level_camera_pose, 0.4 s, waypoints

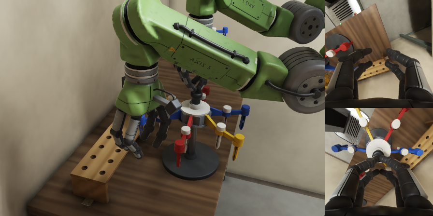R 97 397 772, 0 100 0, -96 0 -27, 0, tips 18 -5 148, 18 8 148, -18 8 147, -18 -6 147. L -30 415 533, 0 100 0, -70 0 -72, 31, tips 18 23 147, 18 -24 147, -18 -23 146, -18 23 147. Base. Camera 647, 2 52 85, 100 -3 0
R524599443500600500404500473000t500500500i500500500m500500500r500500500 L493604383500600500430500428031t500500500i500500500m500500500r500500500 B500500500

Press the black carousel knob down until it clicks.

R524602443500600500404500473000t500513492i500480489m500484491r500517490 Lt500501500i500501499m500501500
